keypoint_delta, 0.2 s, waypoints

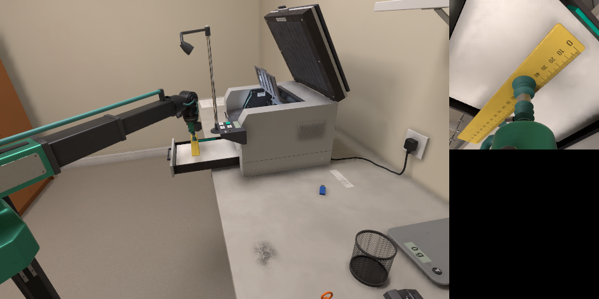R -175 478 1033, 0 100 1, 50 -1 86, 0. Camera 570, -4 46 89, 100 8 0

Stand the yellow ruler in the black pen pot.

R507460460505501512506499512
